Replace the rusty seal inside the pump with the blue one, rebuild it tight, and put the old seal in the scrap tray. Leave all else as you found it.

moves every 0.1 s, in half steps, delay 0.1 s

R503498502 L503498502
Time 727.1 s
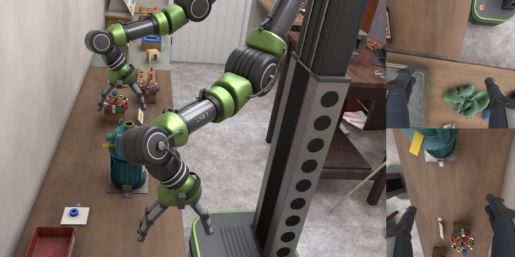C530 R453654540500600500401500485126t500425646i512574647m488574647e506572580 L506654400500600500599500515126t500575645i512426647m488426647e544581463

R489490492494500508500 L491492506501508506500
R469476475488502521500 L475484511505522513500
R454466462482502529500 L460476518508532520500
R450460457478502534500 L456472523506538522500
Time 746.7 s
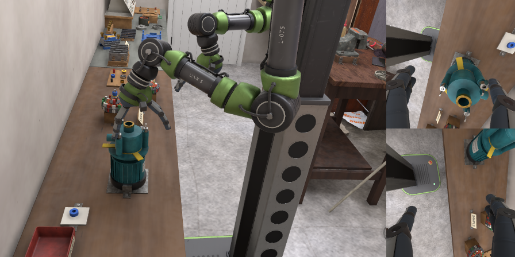C530 R517641552474595485405472490126t500425646i512574647m488574647e588575603 L477644488516598506406517470126t500580643i512426647m488426647e561600454

L520500500t500496502
L520500507
L518498513
L514498518
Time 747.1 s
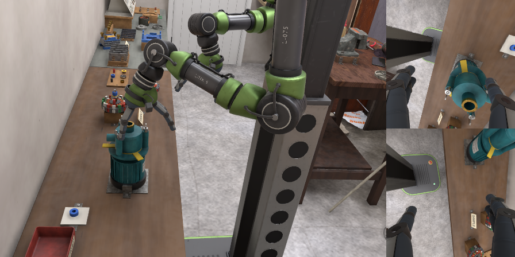C530 R517641552474595485405472490126t500425646i512574647m488574647e588575603 L480644488517598506407517469126t500576645i512426647m488426647e563599453

L510498520
L505500521
L499500522
L494500523
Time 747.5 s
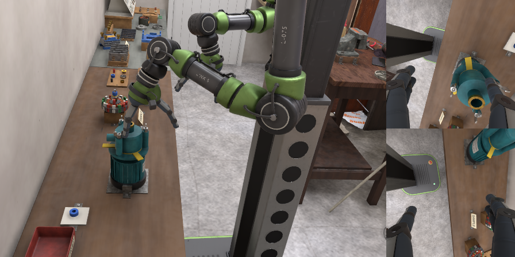C530 R517641552474595485405472490126t500425646i512574647m488574647e588575603 L482644492517598505407517469126t500576645i512426647m488426647e563599452

L489498522
L490500517
L494500508
hold
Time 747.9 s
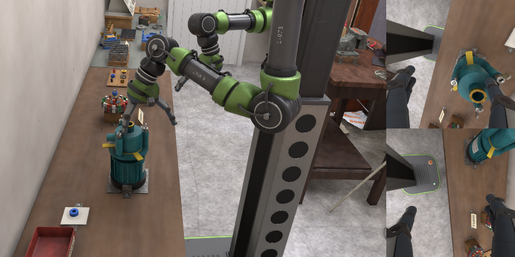C530 R517641552474595485405472490126t500425646i512574647m488574647e588575603 L480644496517598505407518469126t500576645i512426647m488426647e560600453

hold
hold
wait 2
L498500499
hold
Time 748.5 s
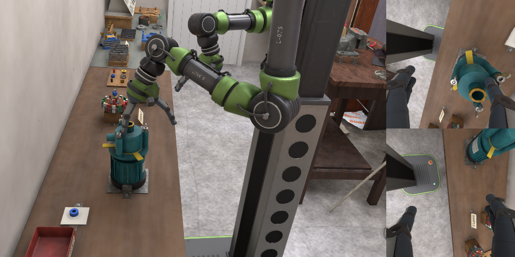C530 R517641552474595485405472490126t500425646i512574647m488574647e588575603 L480644496517598506407518469126t500576645i512426647m488426647e560600453

hold
hold
L507498497
L512492497
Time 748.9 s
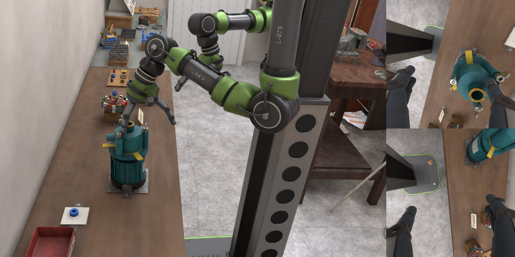C530 R517641552474595485405472490126t500425646i512574647m488574647e588575603 L480644496517598506407518469126t500576645i512426647m488426647e559600453

L516472502
L520454510
L540462526
L560484540
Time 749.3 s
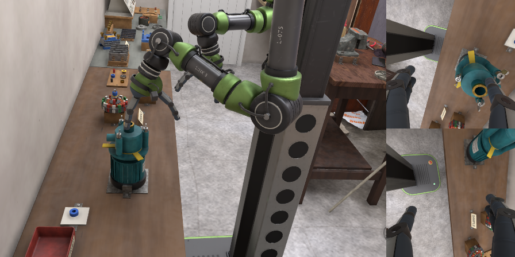C530 R517641552474595485405472490126t500425646i512574647m488574647e588575603 L483638497516599506406517469126t500576645i512426647m488426647e560600452

L553514536
L534532522
L513538509
L504534501
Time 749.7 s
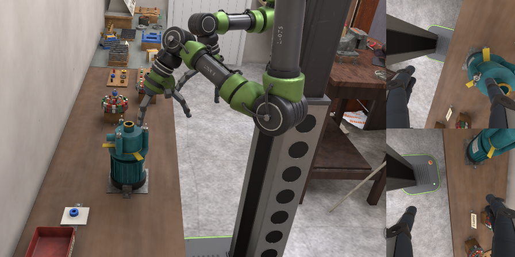C530 R517641552474595485405472490126t500425646i512574647m488574647e588575603 L491641502516599505406517469126t500576645i512426647m488426647e562599449

L508522496
L514510490
L519502491
L519500491
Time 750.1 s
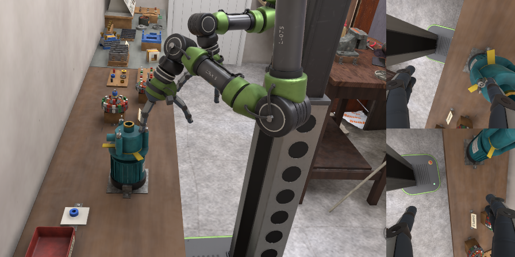C530 R517641552474595485405472490126t500425646i512574647m488574647e588575603 L493645502517598506407518469126t500576645i512426647m488426647e563599447

L520500492
L521500495t500497501
L518500498t500496502
L519500501
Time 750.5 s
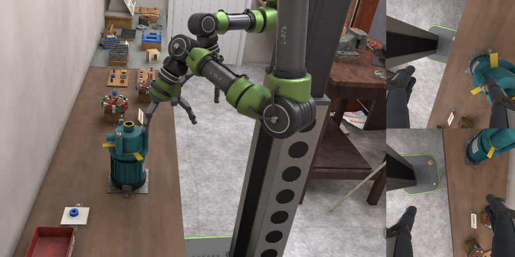C530 R517641552474595485405472490126t500425646i512574647m488574647e588575603 L496645501516598506406517469126t500578644i512426647m488426647e565598444

L517500504t500495502
L516500509t500495502
L511500513
L507500515
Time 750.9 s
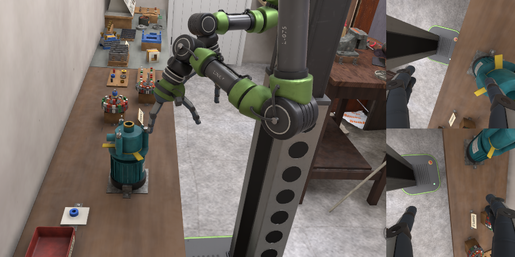C530 R517641552474595485405472490126t500425646i512574647m488574647e588575603 L499645502517598505407517469126t500575645i512426647m488426647e566598443

hold
hold
Lt500498501
hold
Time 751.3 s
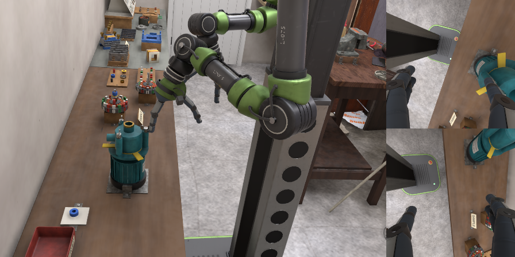C530 R517641552474595485405472490126t500425646i512574647m488574647e588575603 L500645503517598506407517469126t500574646i512426647m488426647e565598443

Lt500499501
L500500503
L500500510
L499500519t500499500
L493500524t500500499
L484500526
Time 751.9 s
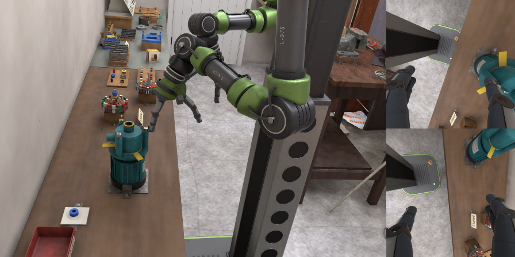C530 R517641551474595485405472490126t500425646i512574647m488574647e588575603 L500645505517598506407517469126t500574646i512426647m488426647e564598443

L477498523
L473498517
L470498508t500503499
L471500499t500504499
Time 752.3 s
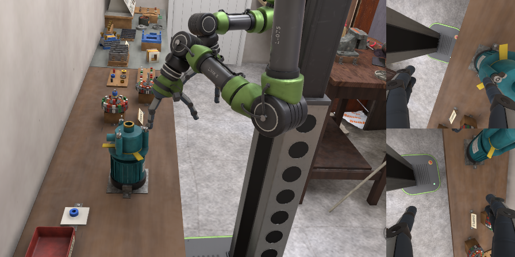C530 R517641552473595485405472490126t500425646i512574647m488574647e588575603 L496645509517598506407518468126t500571646i512426647m488426647e560599447

L475500490t500506498
L480500483t500507498
L487500476t500506498
L495500472t500505498
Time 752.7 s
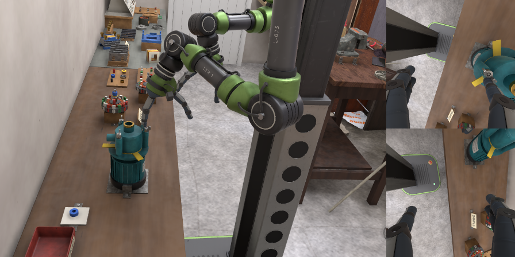C530 R517641552474595485405472490126t500425646i512574647m488574647e588575603 L492645508517598506407518469126t500574646i512426647m488426647e559600450

L505500469t500504498
L514500470
L521500473
L526500477t500499500
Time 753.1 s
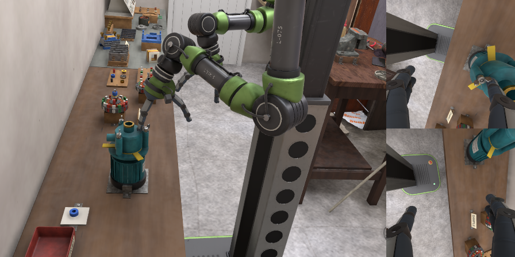C530 R517641552474595485405472490126t500425646i512574647m488574647e588575603 L492645503517598506406518470126t500578644i512426647m488426647e562599448

L528500485
L530500492t500496502
L528500503t500495502
L525500510t500494503
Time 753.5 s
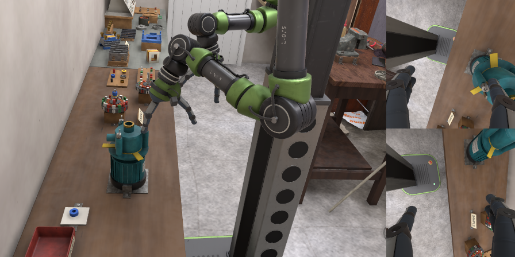C530 R517641552474595485405472490126t500425646i512574647m488574647e588575603 L496644501516598506406517469126t500580643i512426647m488426647e565598444

L516500519
L509500526t500495502
L499500529t500496502
L492500529t500496502
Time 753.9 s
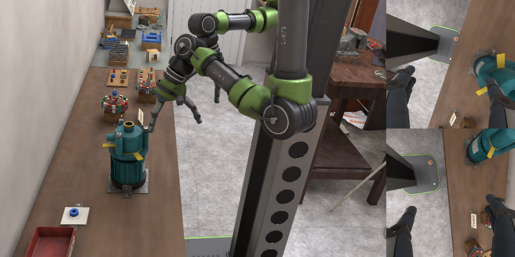C530 R517641551474595485405472490126t500425646i512574647m488574647e588575603 L500644503516598506407517469126t500576645i512426647m488426647e565598443

L484498526
L478498521
L472498515t500500499
L471500509t500502499
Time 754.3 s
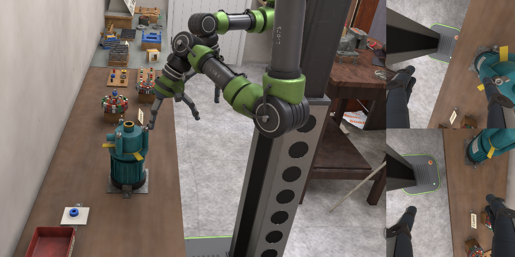C530 R517641552474595485405472490126t500425646i512574647m488574647e588575603 L498644508517598505407518468126t500571647i512426647m488426647e561599446

L473500500t500504498
L474500491t500505498
L480500483t500507497
L486500478t500508497
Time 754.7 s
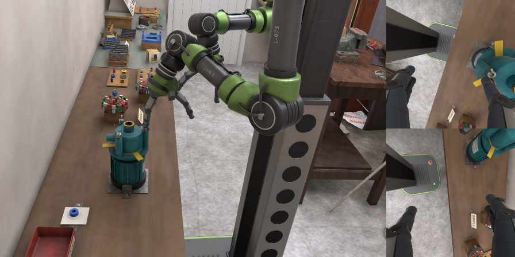C530 R517641552473595485405472490126t500425646i512574647m488574647e588575603 L493644509517598506407518469126t500569648i512426647m488426647e559600449

L495500472t500508497
L505500469
L513500468t500505498
L520500472
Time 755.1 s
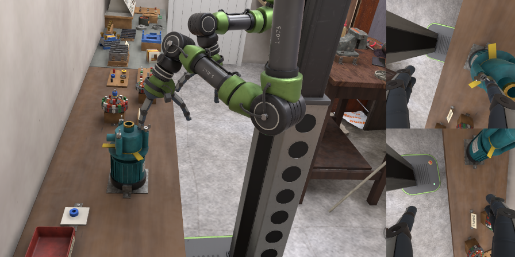C530 R517641552474595485405472490126t500425646i512574647m488574647e588575603 L491644505517598506406518470126t500576645i512426647m488426647e561599449

L526500477t500500499
L527500483t500498500
L523500489t500496501
Lt500495502
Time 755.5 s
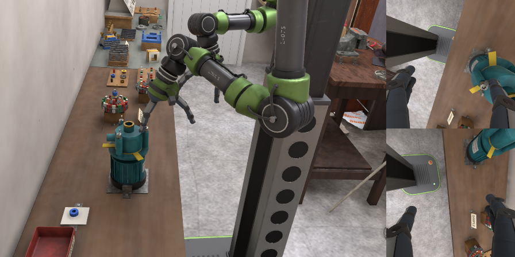C530 R517641552474595485405472490126t500425646i512574647m488574647e588575603 L494644501517598506406517470126t500581643i512426647m488426647e565598445

Lt500495503
Lt500495503
Lt500494503
hold
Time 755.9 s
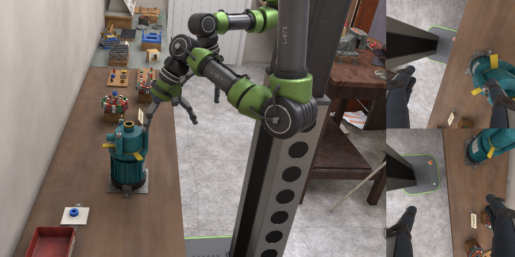C530 R517641552474595485405472490126t500425646i512574647m488574647e588575603 L496644500516598506406517469126t500578644i512426647m488426647e566598444

L509500501t500495502
L518500506t500495502
L521500512
L516500519
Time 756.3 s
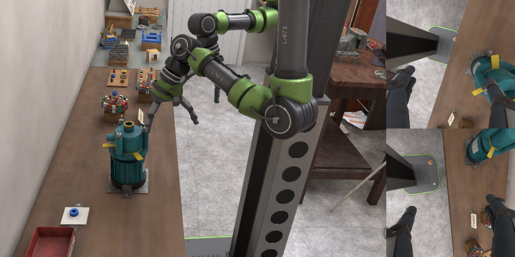C530 R517641552474595485405472490126t500425646i512574647m488574647e588575603 L498644501517598505407517469126t500575645i512426647m488426647e566598443

L507500525
L500500527
L492500529t500500501
L486500527
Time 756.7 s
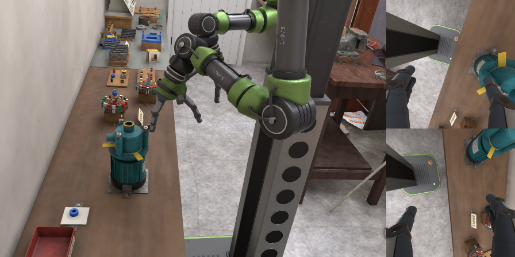C530 R517641551474595485405472490126t500425646i512574647m488574647e588575603 L500644504516598506407517469126t500572647i512426647m488426647e564598443

L478498524t500501500
L474498516t500501499
L471498509t500503498
L473500500
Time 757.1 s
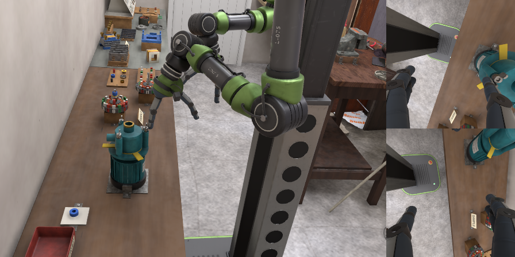C530 R517641552474595485405472490126t500425646i512574647m488574647e588575603 L497644508517598506407518469126t500571648i512426647m488426647e560599447

L474500491t500506497
L479500485t500507497
L486500478t500508496
L494500474
